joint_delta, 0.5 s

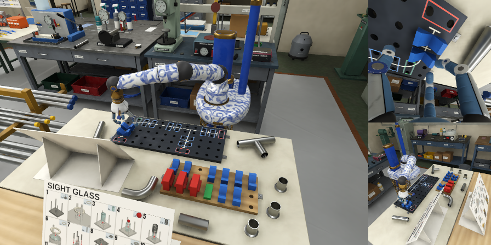R joints 21 65 -61 63 43 76 24, 414 -468 83, -17 -10 -98, -8 -99 11, 67, tips 0 -82 146, 18 10 147, -18 10 147. Torso joints 537. Base. Camera 1298 117 818, -77 -21 -60, -25 97 -1

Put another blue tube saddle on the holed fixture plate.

R387467456598561492706499t500500500i500500500m500500500 T501 B500500500
